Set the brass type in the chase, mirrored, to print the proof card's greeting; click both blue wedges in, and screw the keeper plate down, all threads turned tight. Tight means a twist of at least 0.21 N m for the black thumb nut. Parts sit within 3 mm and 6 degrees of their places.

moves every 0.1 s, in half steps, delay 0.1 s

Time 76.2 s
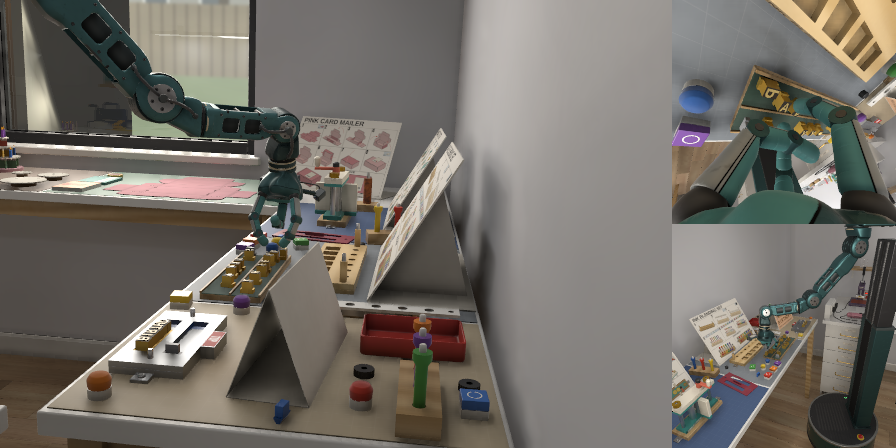C511 R467577589495591458489458410032t500530607i519511653m481511652e412505565

hold
hold
hold
hold
R500510500
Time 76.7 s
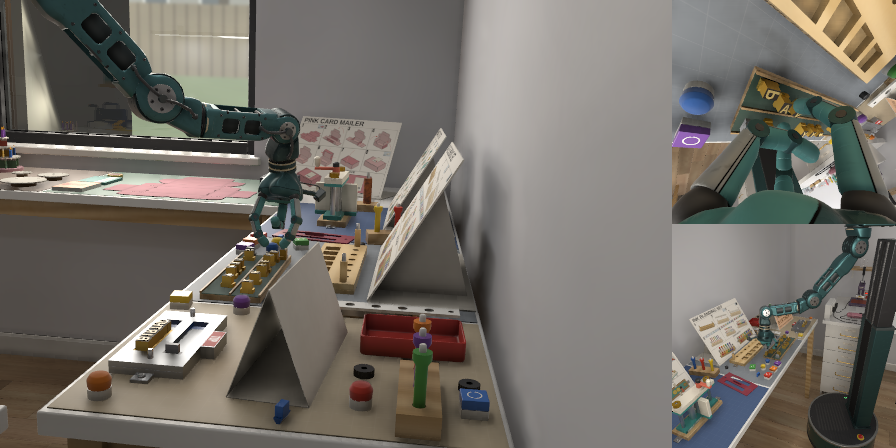C511 R468578589495591458489458410032t500530607i519511653m481511652e412505565

R502522501500498500500
R502526501
R500520500
R498512499
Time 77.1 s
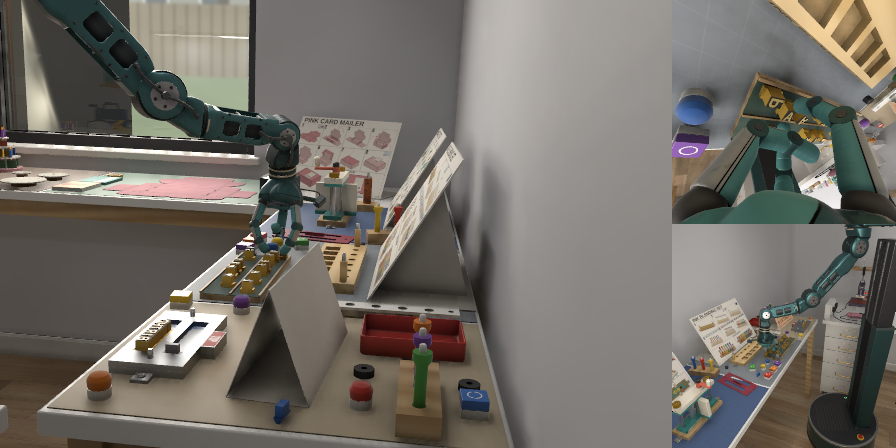C511 R468582589495591458490458410032t500530607i519511653m481511652e414504566

hold
R500500500
hold
Ri492495500m507496501
hold
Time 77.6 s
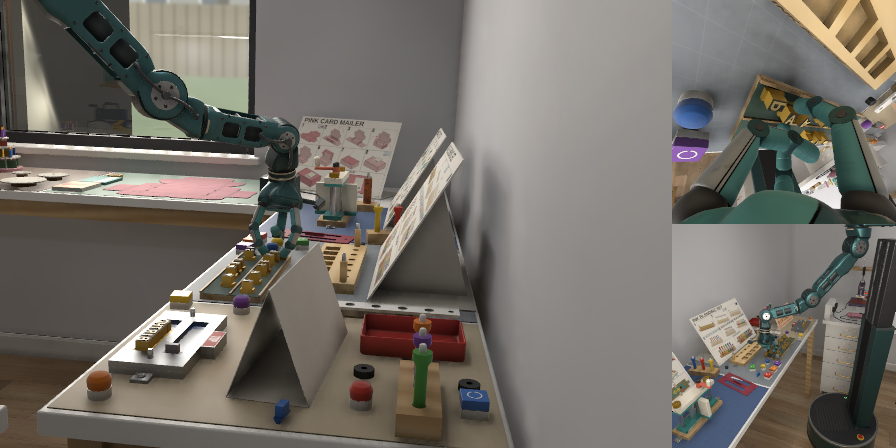C511 R468582589495591458490458410031t500530607i518510653m482511653e414504566

Rm508496500
Ri493496498m510494498
Ri489494496m512493496
Ri487492494
Ri485492493
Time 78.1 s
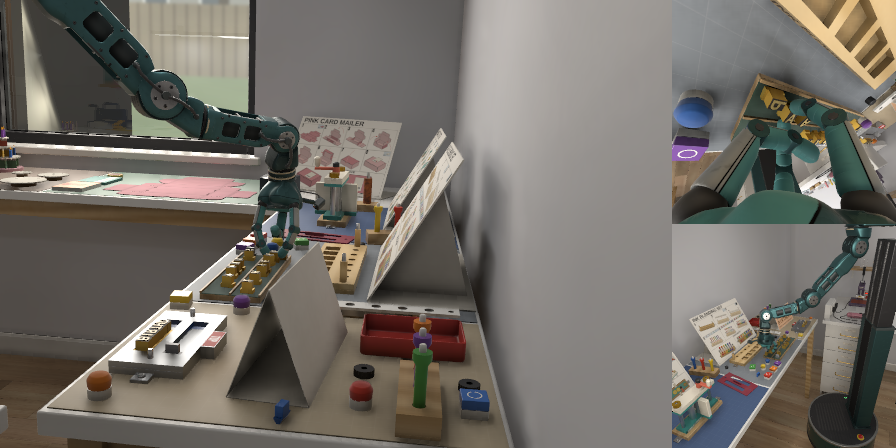C511 R468582589495591458490458410026t500530607i514508655m485509655e414504566

Ri485491492
hold
hold
hold
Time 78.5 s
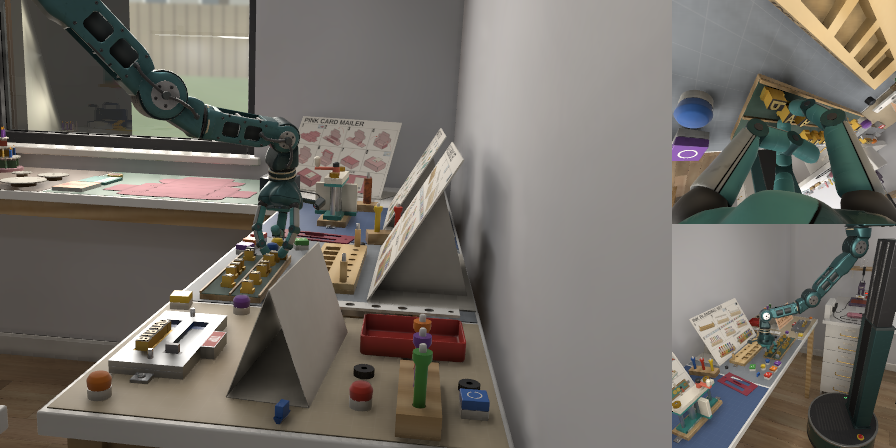C511 R468582589495591458490458410025t500530607i514508654m485509655e414504566

R500482500
R499458496
R496442478
R487440455
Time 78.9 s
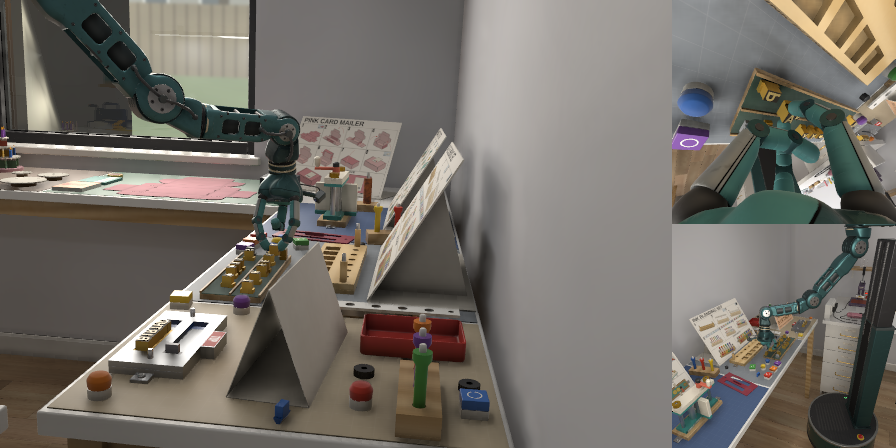C511 R468575588495591459490458410025t500530607i513507654m484509656e411507564

R475454417
R467472385
R460490365
R460496358
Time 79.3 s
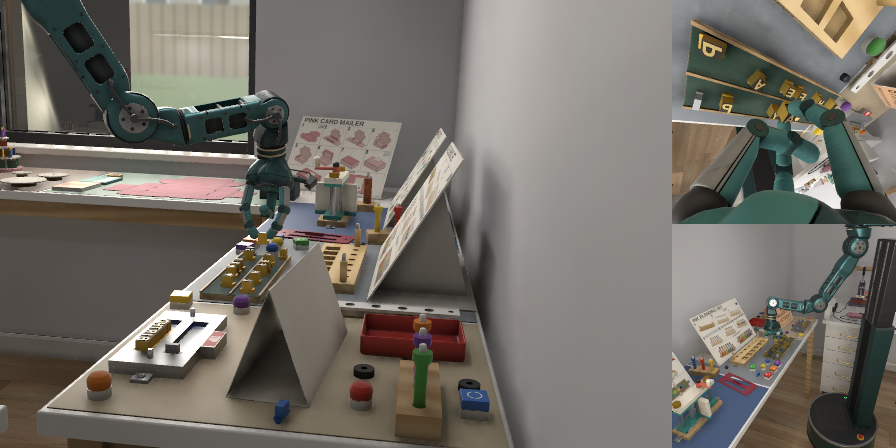C511 R461568567496591459489459409025t500530607i513507654m484509656e401516552

R458498356
R460500357
R460502357
R460504357
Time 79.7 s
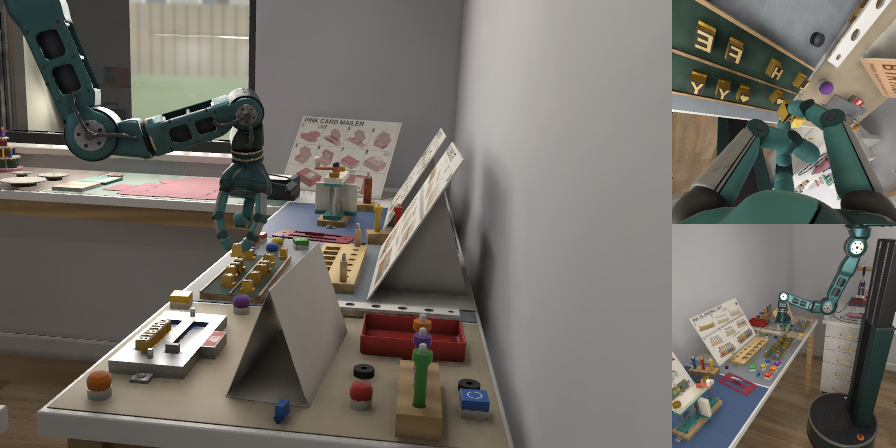C511 R453568538496591459489459409025t500530607i513507654m484509656e389522540

R458504356
R458506356498500499500
R460506357
R461508361
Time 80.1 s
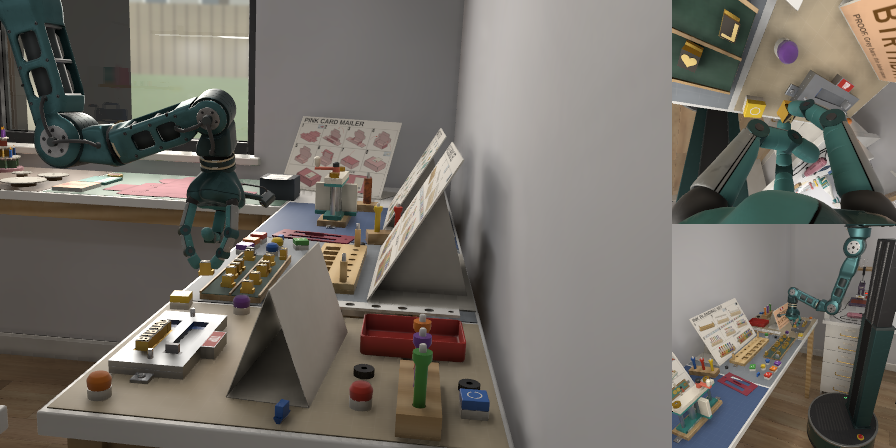C511 R445569509496591459489459409025t500529607i513507654m484509656e383523533

R466516375
R470524397
R480534430
R490538460
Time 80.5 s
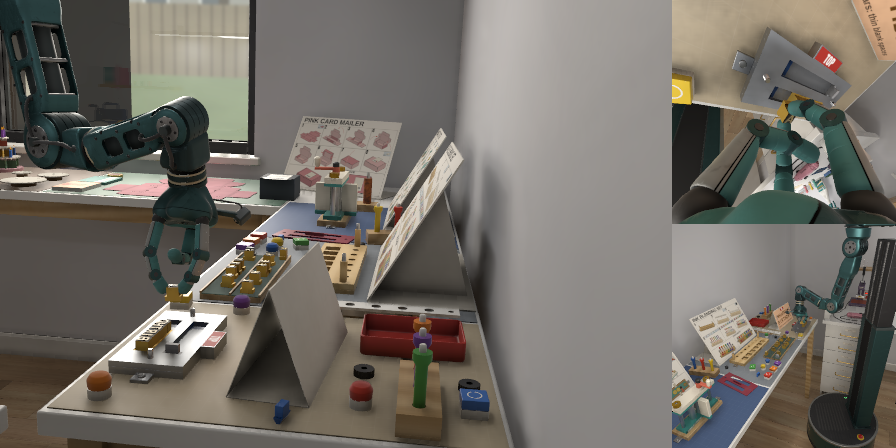C511 R438574488496591459489459409025t500530607i513507654m484509656e382523527

R498534485
R499524496
hold
hold
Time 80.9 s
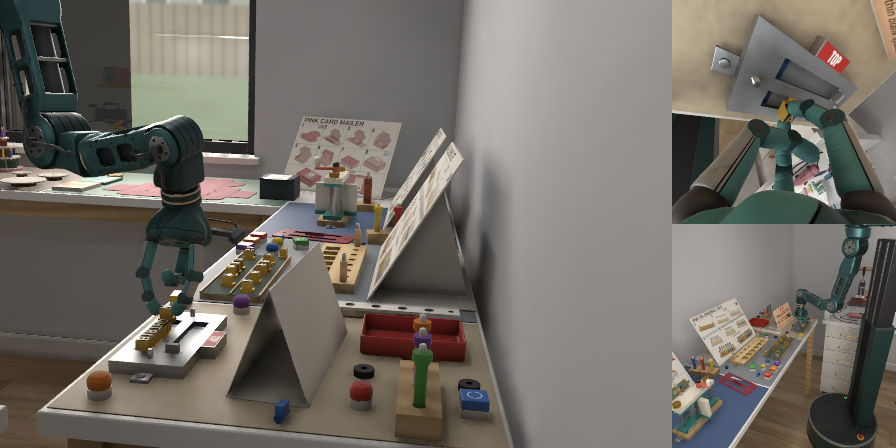C511 R438579486496591459489458410025t500530607i513507654m484509656e382523527

R500500500
hold
hold
hold
R505502497502514507500
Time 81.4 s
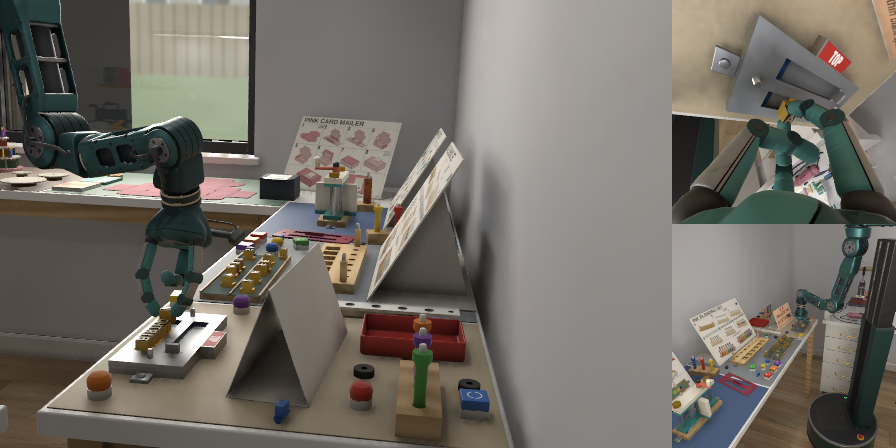C511 R438579486496591459489458410025t500530607i513507654m484509656e382523527

R509504496505524512500
R509504496504520509500
R502506499501508504500
R500508500
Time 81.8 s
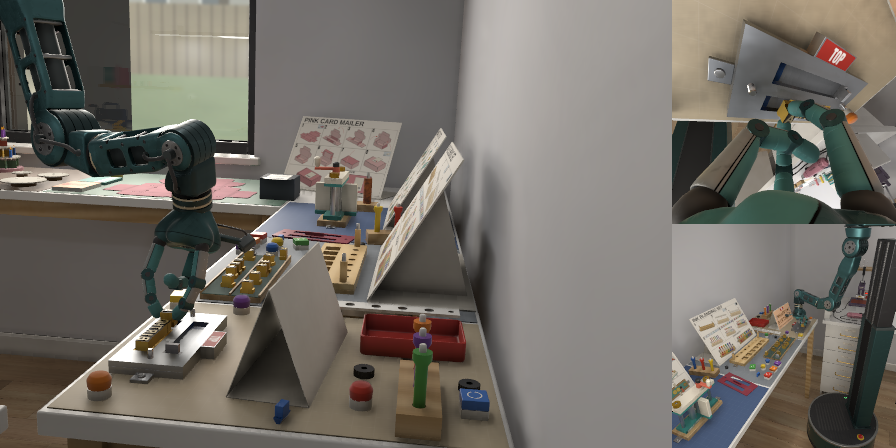C511 R439580485485591462481459411025t500530607i513507654m484509656e387522524

R498506501
R500508500
R501510498
R501508496
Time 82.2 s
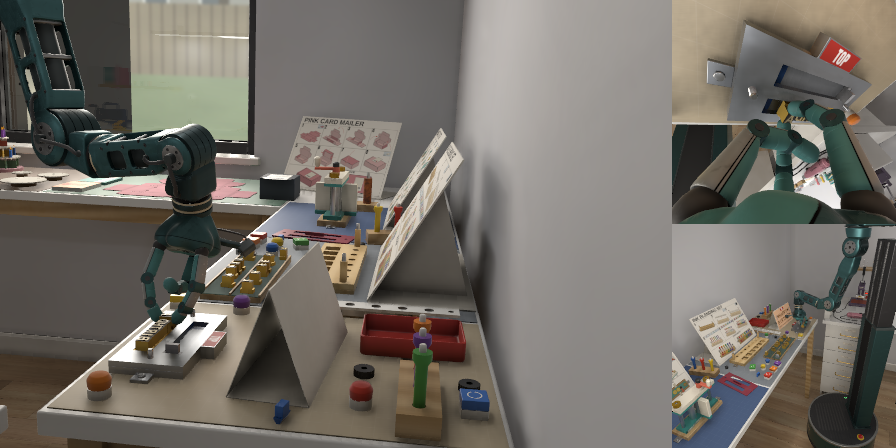C511 R439582485485591462481459411025t500529607i513507654m483510656e387521524

R499504496
hold
hold
hold
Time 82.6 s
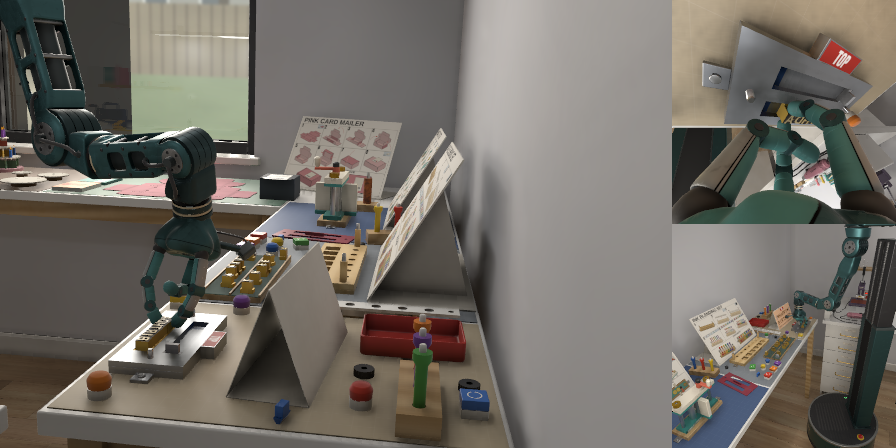C511 R439583484485591461481459411025t500530607i512507654m483510656e387521524

hold
Ri506504500m498501500
Ri507504499m496502500
Ri507504499m495503500
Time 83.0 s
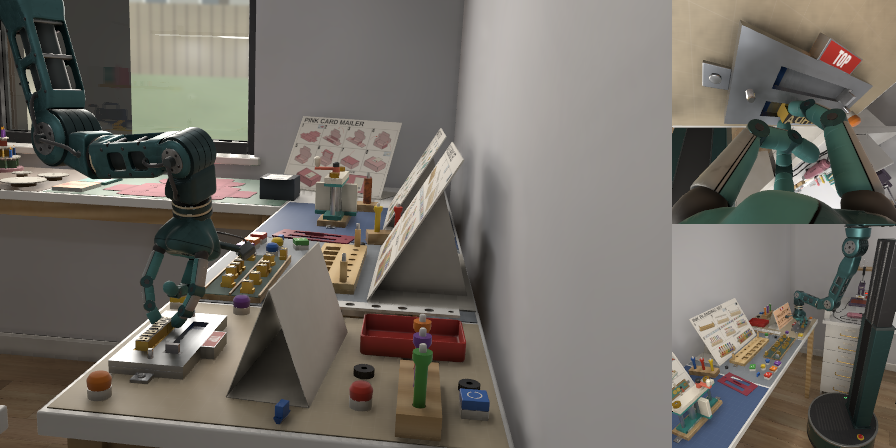C511 R439583484485591462481459411029t500530607i516509653m482510656e387521524

Ri506504500
Ri502501500m499501499
Ri499500500m500500498
Rm499500498
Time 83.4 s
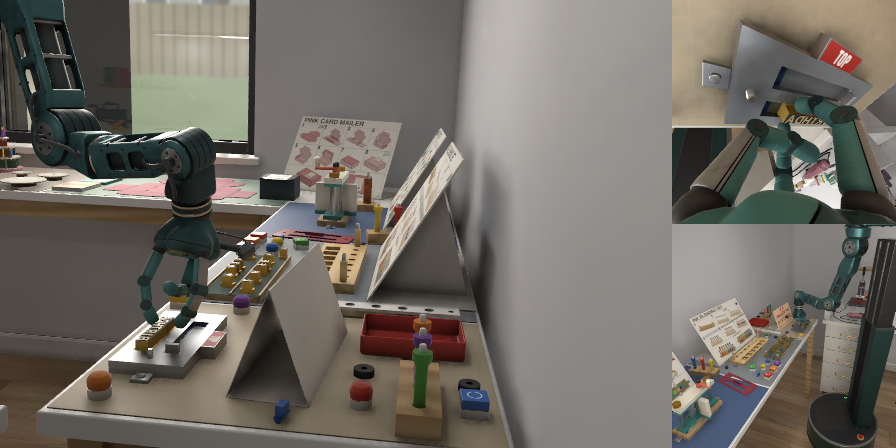C511 R439583484485591462481459411034t500530607i520512653m479512655e387521524

Rm499501498
hold
Rm499500499
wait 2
Rm503498500
hold
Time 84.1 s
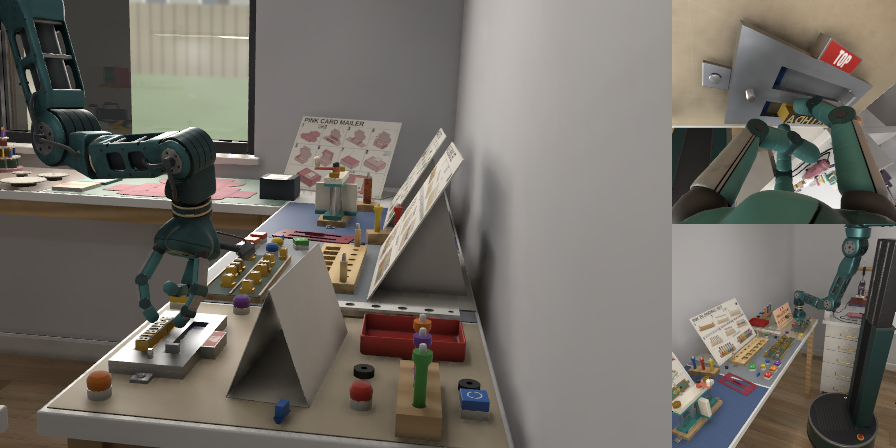C511 R439583484485591462481459411034t500530607i519511653m479512653e387521524

hold
hold
hold
hold
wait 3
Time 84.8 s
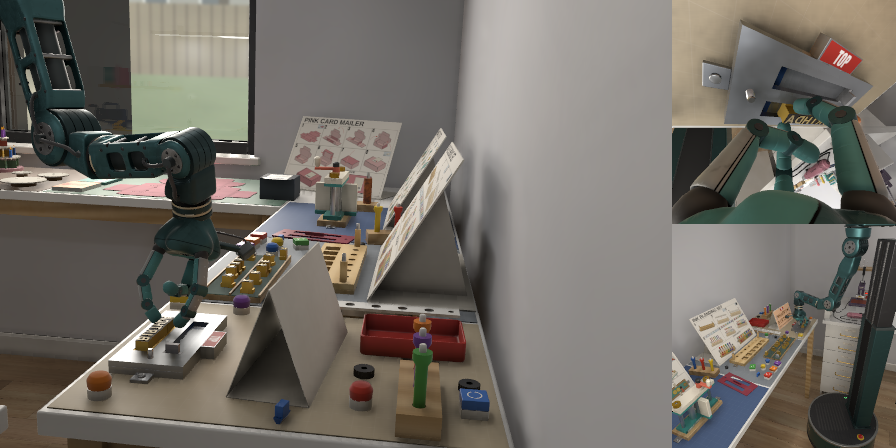C511 R439583484485591462481459411032t500530607i519511653m481511653e387521524

R501482504
R501466511
R506462537500498500500
R512470570499496498500
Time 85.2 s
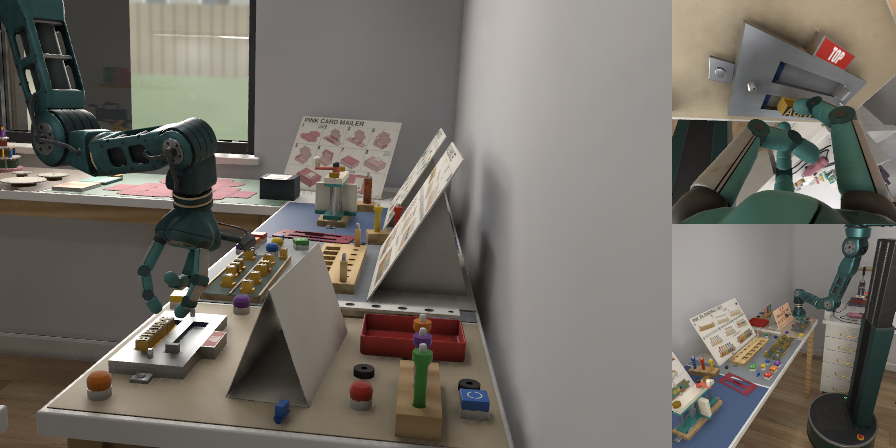C511 R439577487486591462481459411032t500530607i519511653m481511653e386522525

R517480606499494498500
R519488629499494498500
R522494639499492498500
R524496641499492496500
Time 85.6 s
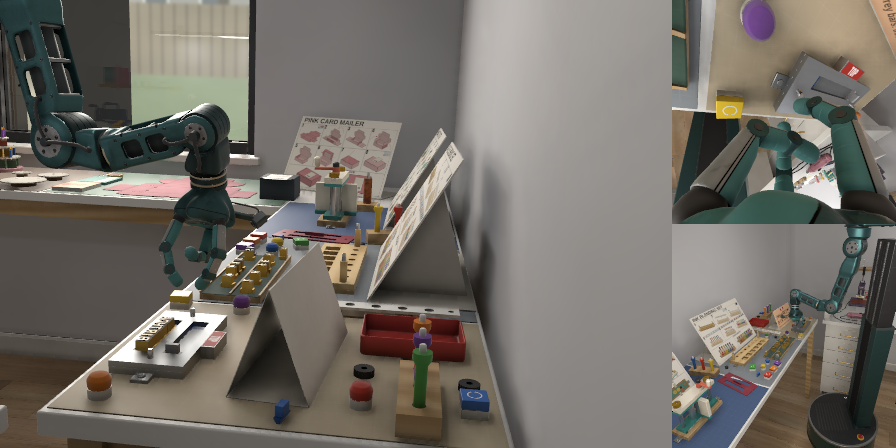C511 R443574512489591459485458411032t500530607i519511653m481511653e383523533

R522498641501492496500
R521498636501494496500
R521498622501494498500
R516500600501494498500
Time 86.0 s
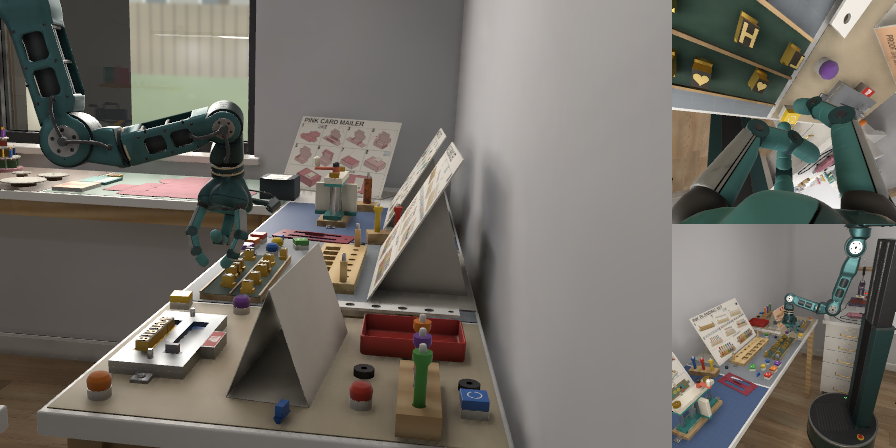C511 R448574539493590458489457410032t500530607i519511653m481511653e384523540

R512508570
R507516541
R505518520
R503516505
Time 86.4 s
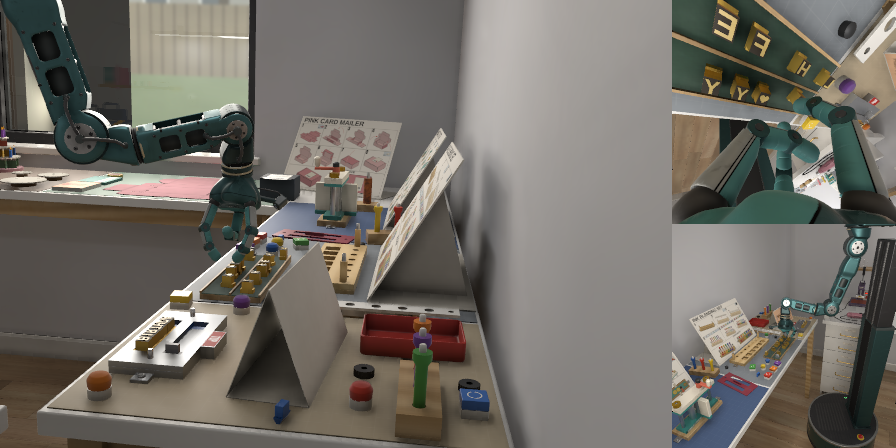C511 R449576550495590458490457410032t500529607i519511653m481511653e387522543

R500510500
hold
R500502500
hold
hold
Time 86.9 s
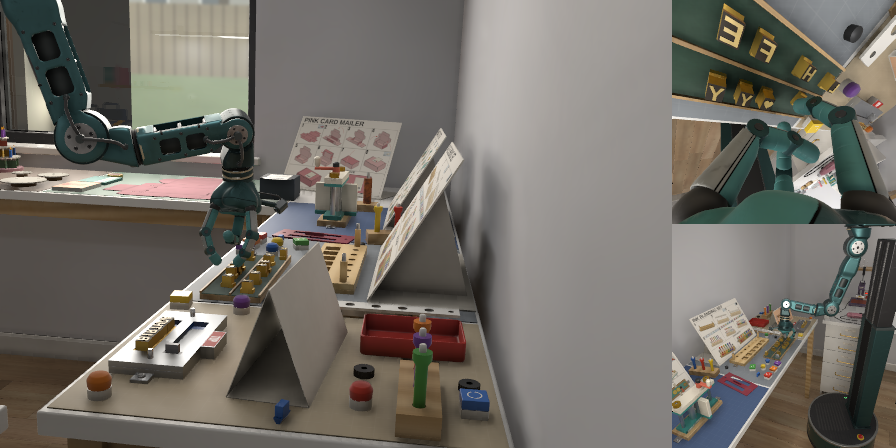C511 R450578550495591458490458410032t500530607i519511653m481511653e387522543

hold
hold
R501486498
R502476494500502500500
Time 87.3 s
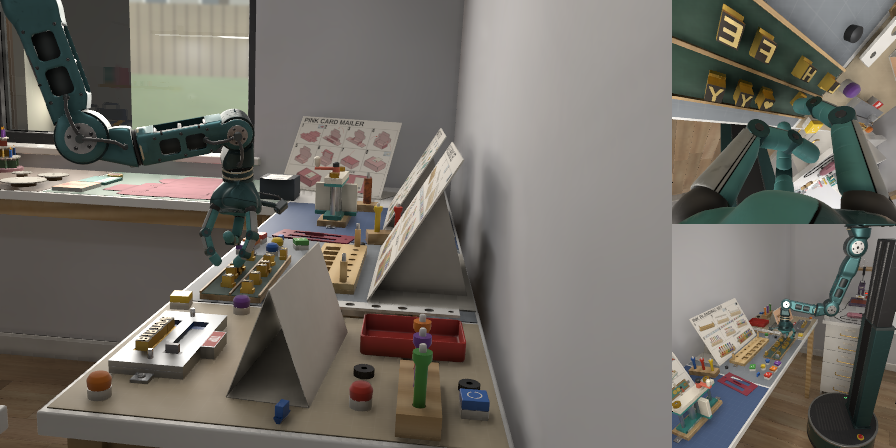C511 R449577550495591458490458410032t500530607i519511653m481511653e387522543

R508478479501512498500
R510490463500520500500
R511504461498520499500
R507514473498514499500
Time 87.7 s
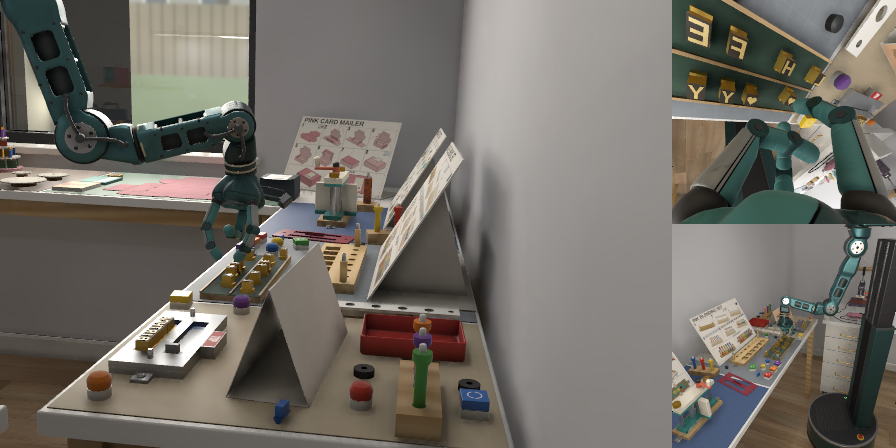C511 R451574544491591459480458412032t500530607i519511653m481511653e388522542

R504518486
R501516496500502500500
R499510502
hold
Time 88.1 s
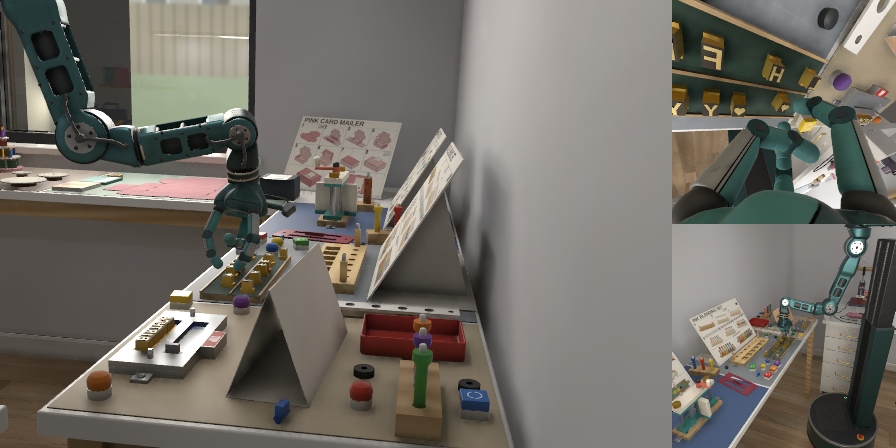C511 R452578542489591459477458412032t500530607i519511653m481511653e388522541

hold
hold
hold
hold
R500510500
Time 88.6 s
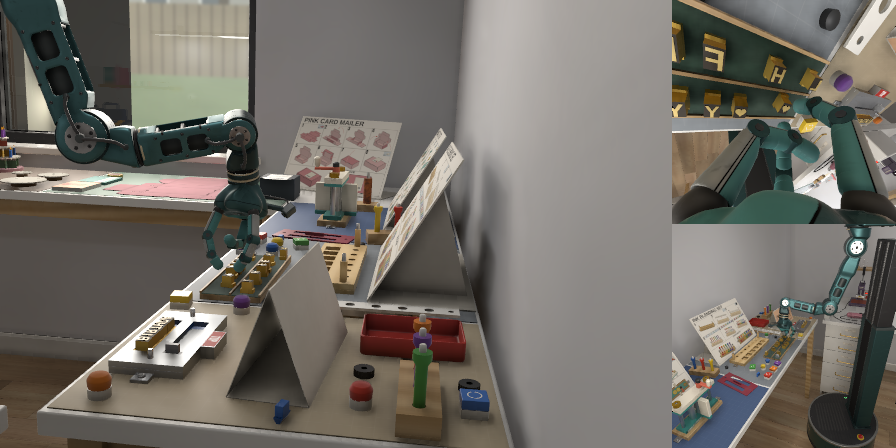C511 R452578542490591459477458412032t500530607i519511653m481511653e388522541

R501522498
R501526498
R500522500
R500512500
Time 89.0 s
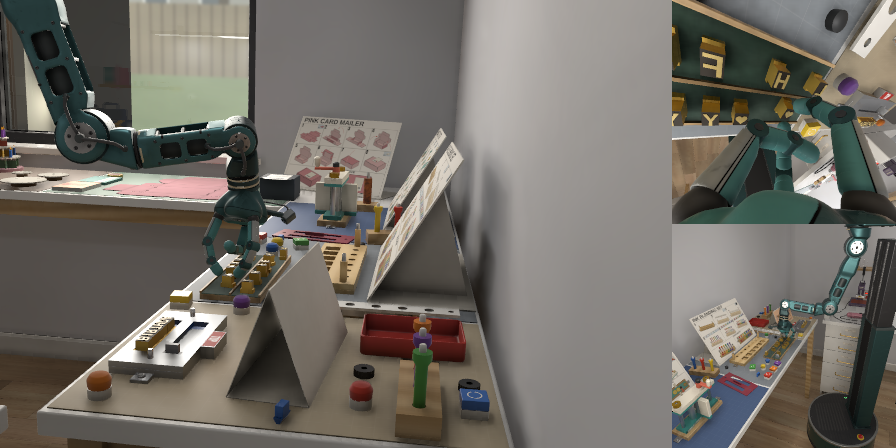C511 R452582542489591459477458412032t500530607i519511653m481511653e388522541

hold
hold
Ri492495500m508495500
hold
Rm509495499
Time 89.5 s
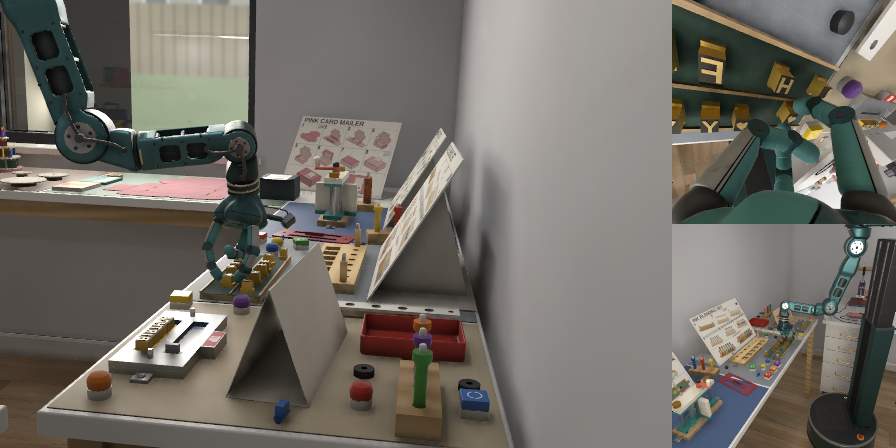C511 R452583542490591459477458412028t500530607i516509653m484509654e388522541

Ri491495498m510494497
Ri488493496m512493496
Ri486492494m514492494
Ri485491492m515491492
hold
Ri485491492
hold
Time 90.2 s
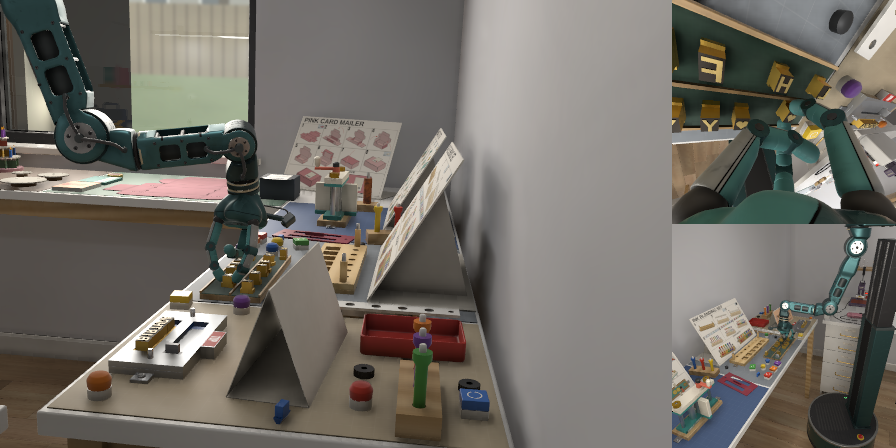C511 R452582542490591459477458412025t500530607i514508655m485508655e388522541

hold
hold
R501488498
R499472489
R498462460
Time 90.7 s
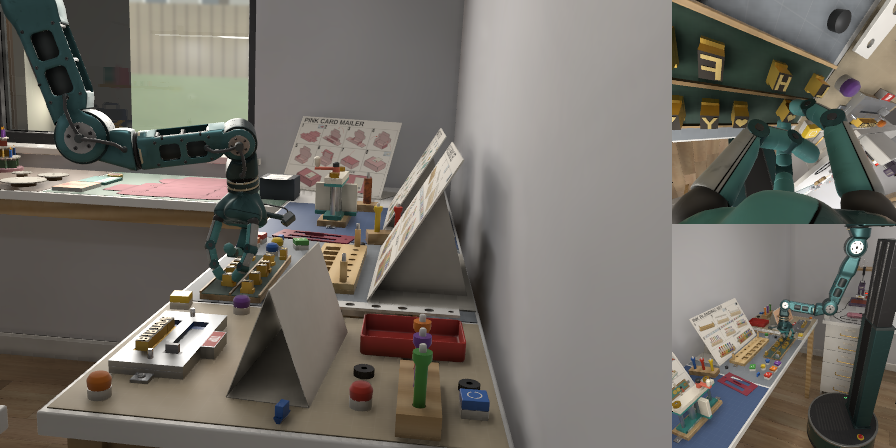C511 R452580541490591459477458412025t500530607i514508655m485508655e388522541

R493462426500496500500
R492466394500494500500
R491474375500492500500
R491482367500494500500
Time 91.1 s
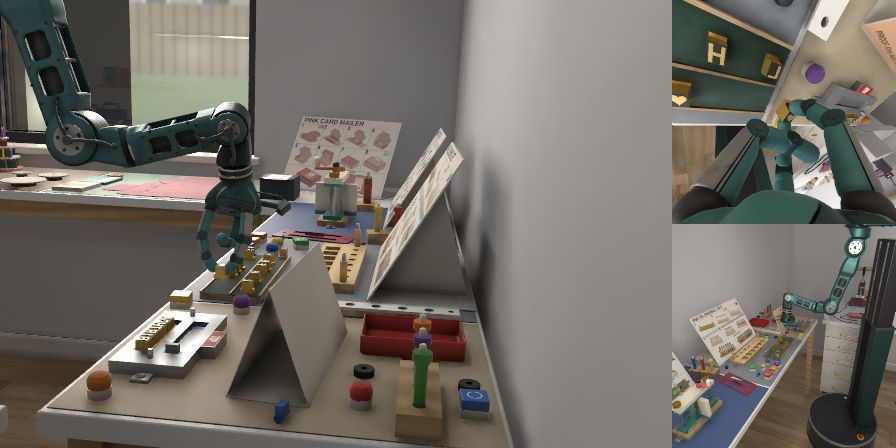C511 R450573522492591459480459411025t500530607i514508655m485508655e386523536

R491488367498494499500
R492492369498492499500
R492496371498492501500
R490506369498492501500
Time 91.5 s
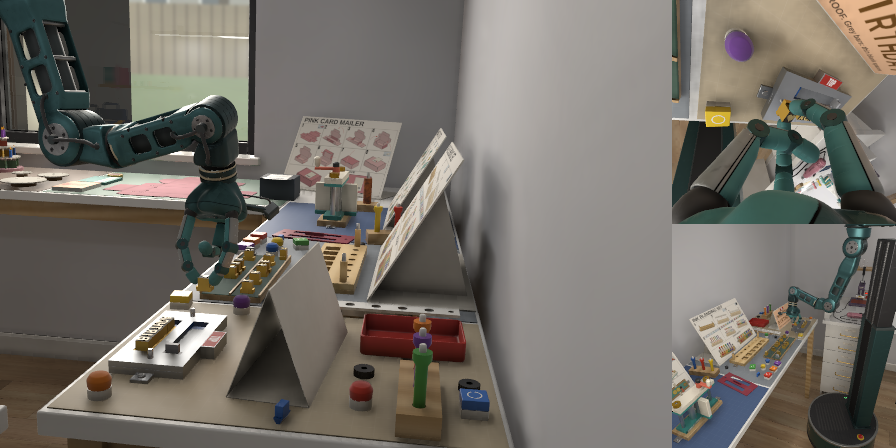C511 R448571495494591459485459410025t500530607i514508655m485508655e388521527

R490512369498492499500
R490516383498494499500
R493516403498496499500
R496520432500496500500
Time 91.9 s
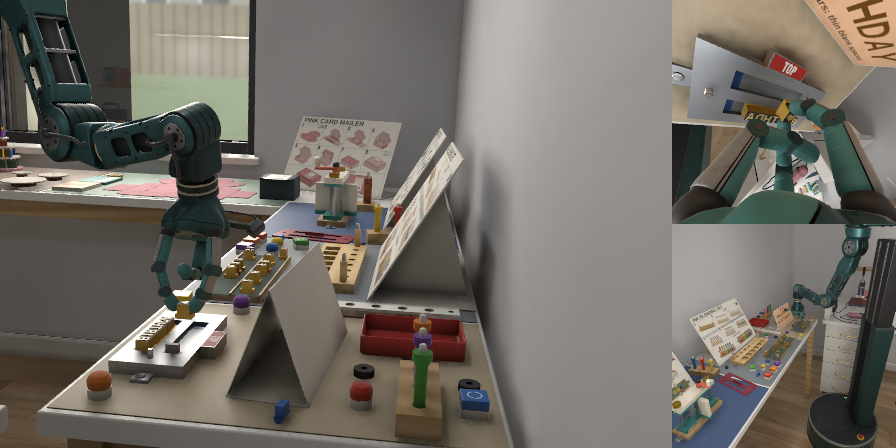C511 R446574471496591459489459410025t500530607i514508655m485508655e393518517

R496522460
R498522483
R499516496
R500508500
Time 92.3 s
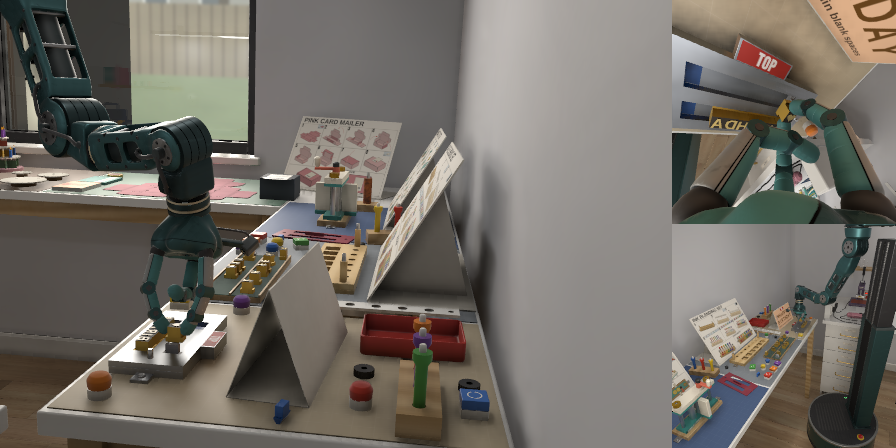C511 R446579465497591459490459409025t500530607i514508655m485508655e394517514

hold
R502500501498500499500
hold
hold
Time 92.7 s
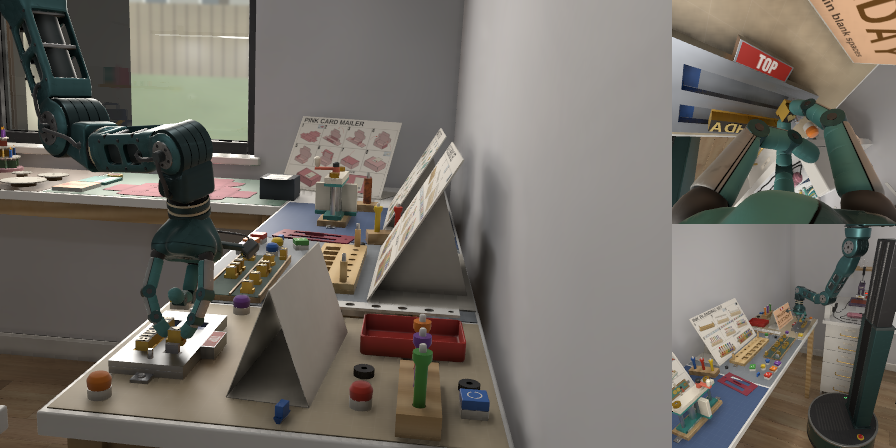C511 R446579465497591458490458410025t500529607i514508655m485508655e394517514

hold
R499502498502500501500
R499506498
R501506498
R502506501
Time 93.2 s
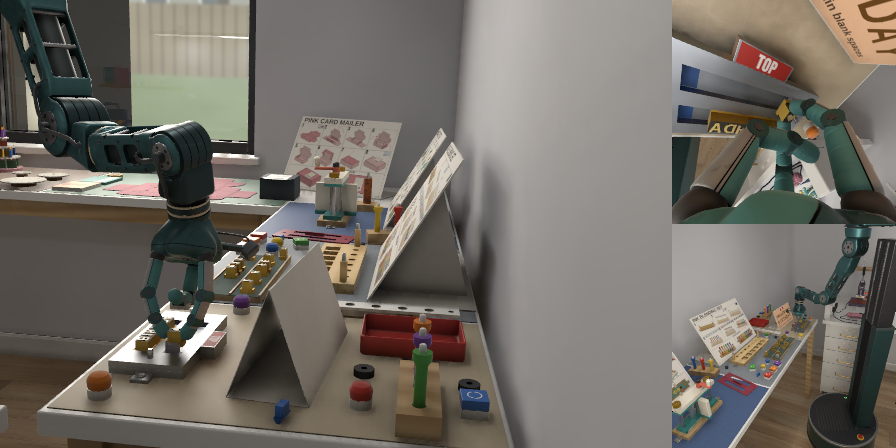C511 R446580465497591459490459409025t500530607i514508655m485508655e394516513

R500506500
R500508500
R500508500
R501508498
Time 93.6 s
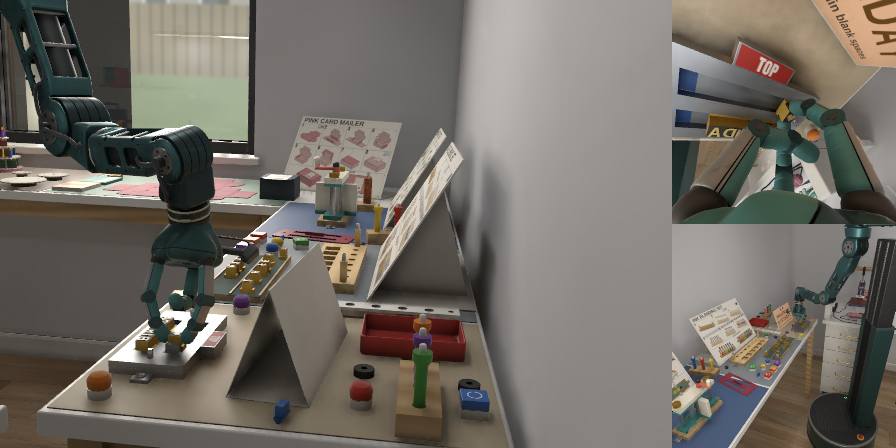C511 R446581465497591459490459409025t500530607i514508655m485508655e395516513

R499508496
hold
R499500496
R499500498
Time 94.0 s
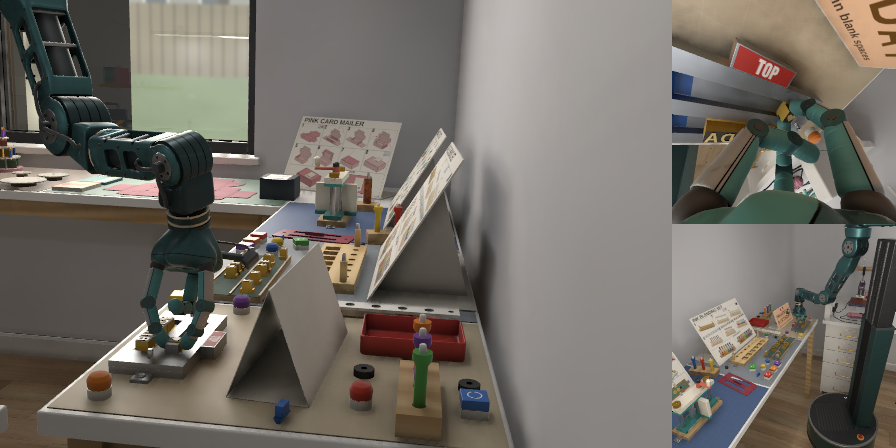C511 R446583464497591459490459409025t500530607i514508655m485508655e395516513

hold
hold
Ri503502500m497502500
Ri504503500m496503500
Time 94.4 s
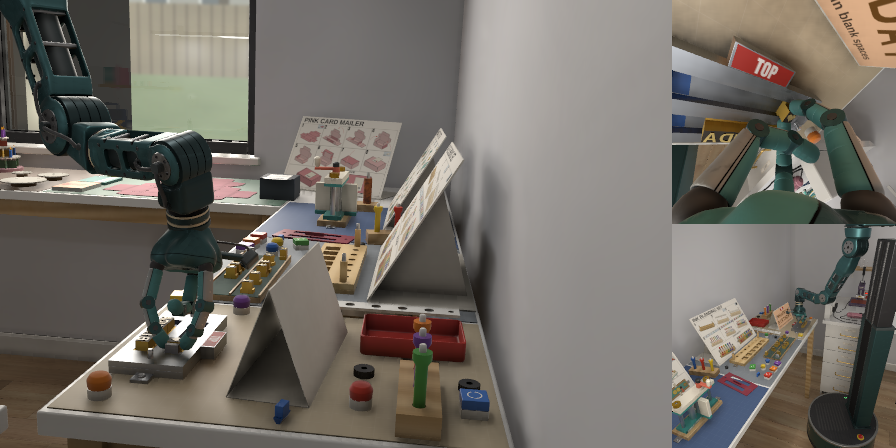C511 R446583464497591459490459409026t500530607i515509655m485509655e395516513

R500500500i505503500m495503500
hold
Ri501500500m499500500
Ri499500499m501500499
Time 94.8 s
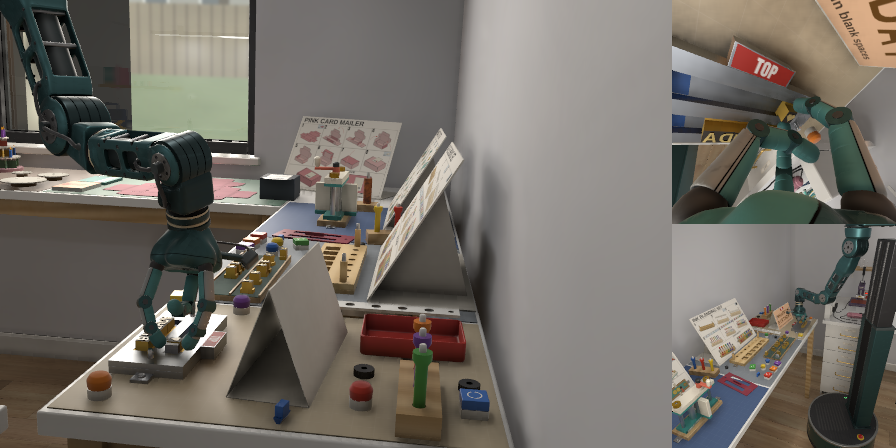C511 R446583464497591459490459409031t500530607i518510653m482510653e395516513

Ri499499498m501499498
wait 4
R499486502
R502470509
R506464533
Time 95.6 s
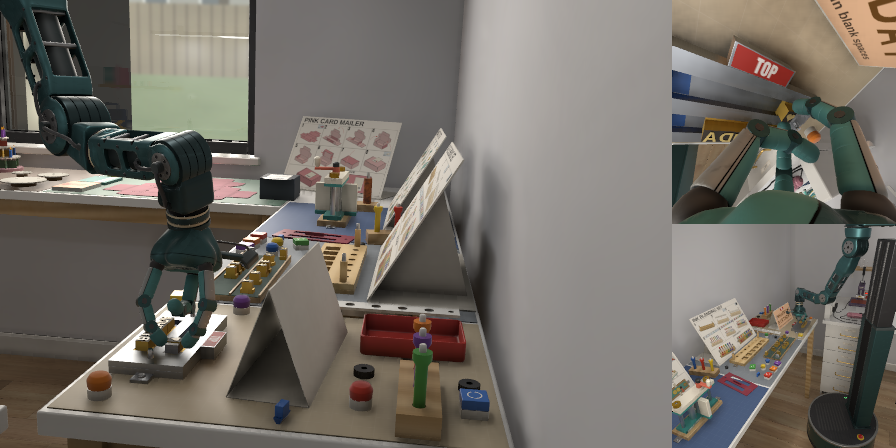C511 R446581464497591459490459409031t500530607i518510653m482511653e394516513

R511468559
R518478592
R522486616
R525492629499502502500
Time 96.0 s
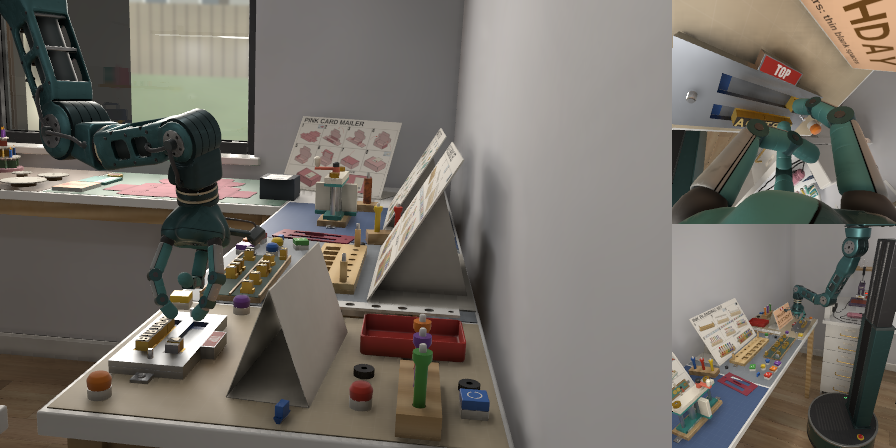C511 R449575478497591459490459409031t500530607i518510653m482511653e392519522

R527494630
R527496630
R525498629
R523498629
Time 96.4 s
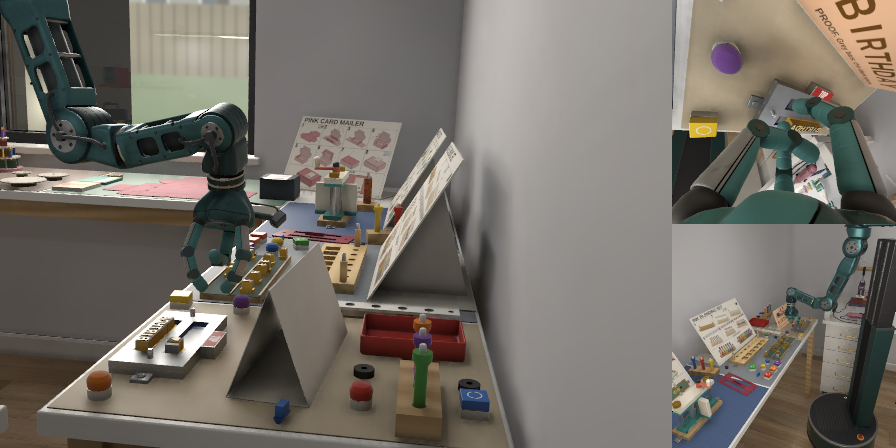C511 R454574505495591458489458410031t500530607i518510653m482511653e391521531

R525498629
R525498627500500500500
R526498623
R521500605
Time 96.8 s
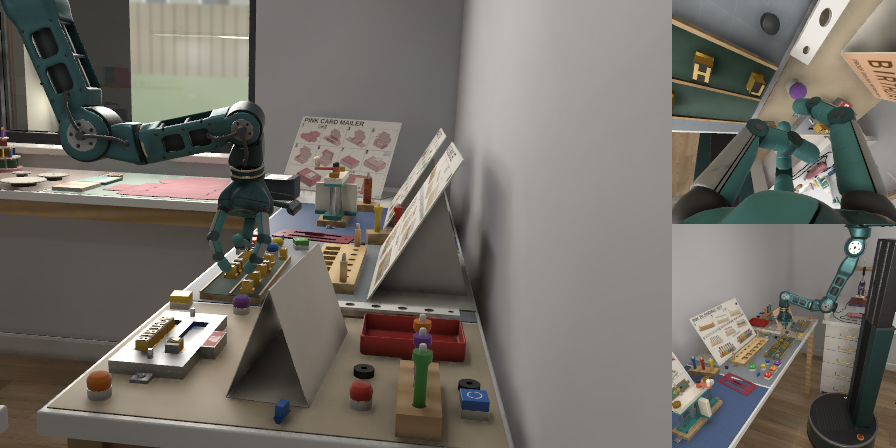C511 R459573531495590457489457410031t500530607i518510653m482511653e395520539

R517504583
R511512557
R508516533502500501500
R503518513
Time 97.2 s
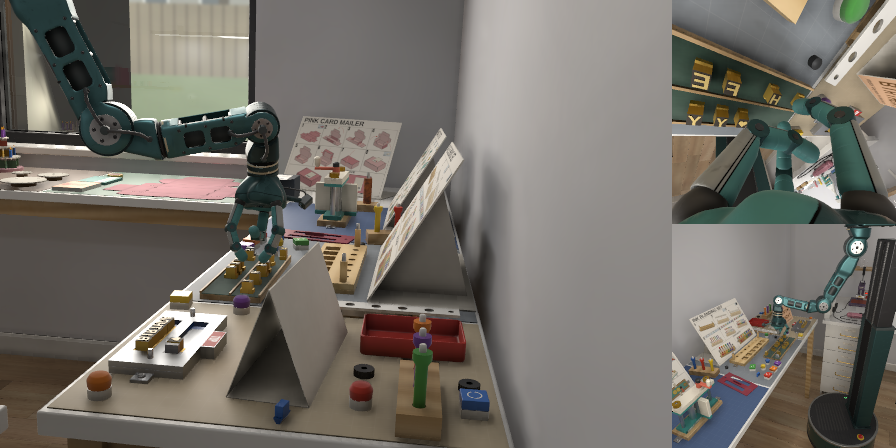C511 R462575547495590457489457410031t500530607i518510653m482511653e399518544

R501516502
R500510500
hold
hold
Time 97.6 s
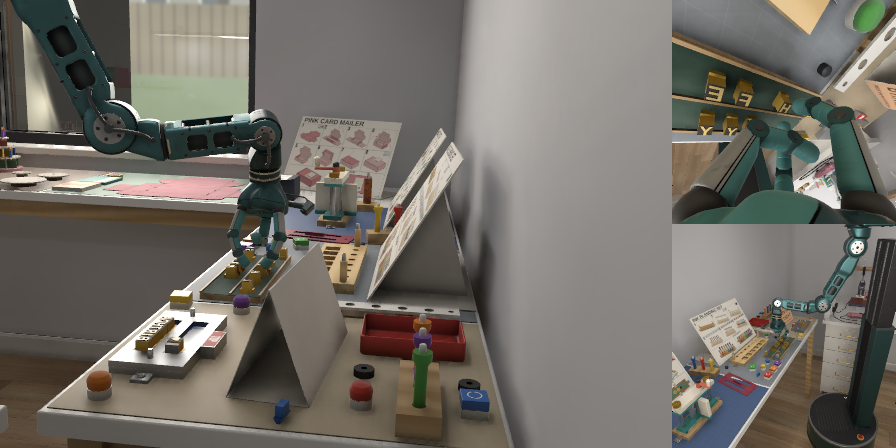C511 R463578548495591458489458410031t500529607i518510653m482511653e399518544

hold
hold
R501512498
R500522500
R500524500
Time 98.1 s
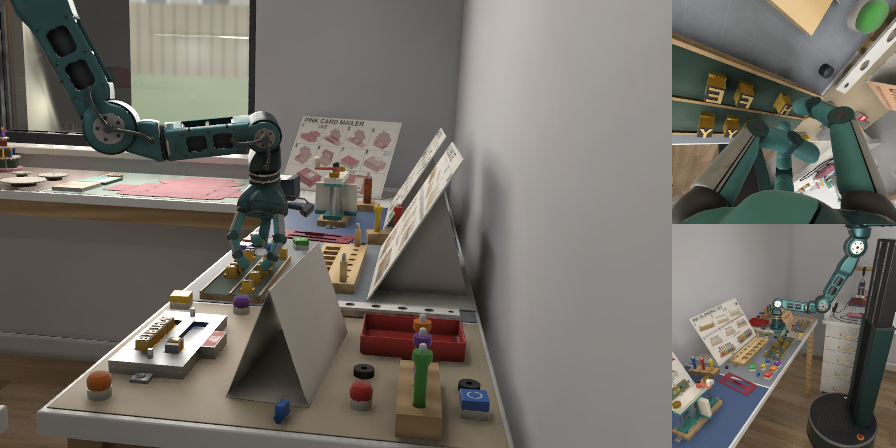C511 R462580548495591458489458410031t500530607i518510653m482511653e399518544

R502520501
R502512501
R500504500
hold
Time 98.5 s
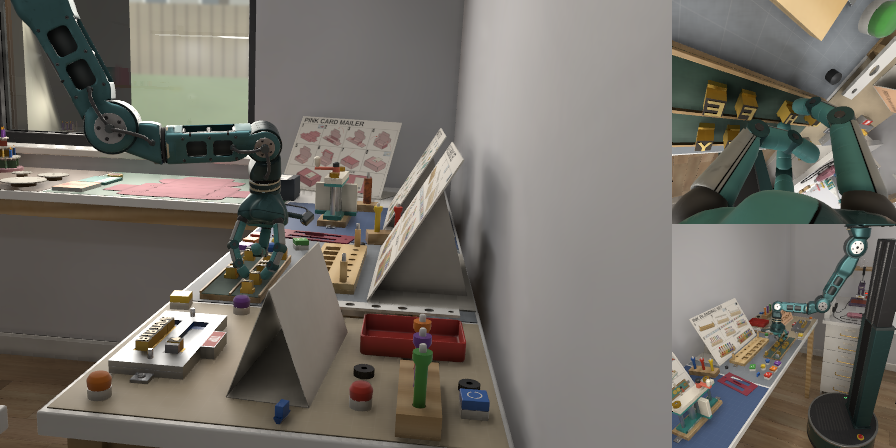C511 R463582548495591458489458410031t500530607i518510653m482511653e399518544

hold
Ri492496500m508496500
hold
Rm507496499
Ri491495497m511494497
Ri487493494m512493495
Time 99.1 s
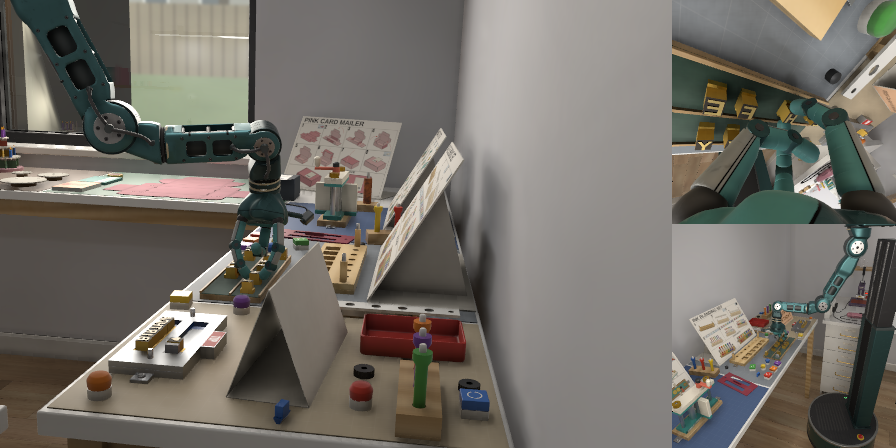C511 R463582548495591458489458410026t500530607i515509655m485509655e399518544

Ri486492493
Ri485491492
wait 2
R499488498
R497470489
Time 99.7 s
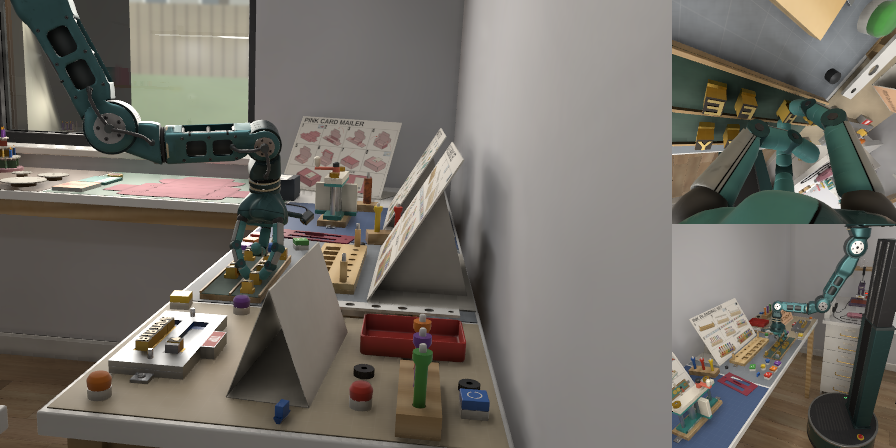C511 R463582548495591458489458410025t500529607i514508654m485509655e399518544

R494454461
R486450430
R478460397500500500500
R474472375
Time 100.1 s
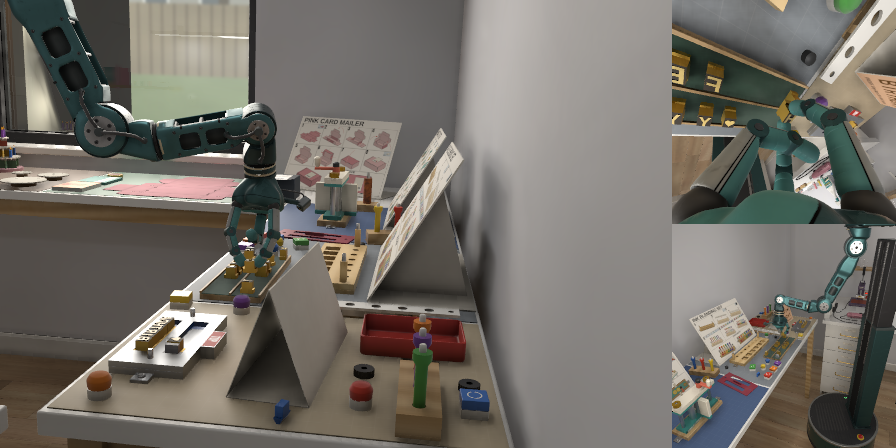C511 R460572535496591459489458410025t500530607i514508654m485509655e395520539

R471486362
R472496360
R472506360
R474508360
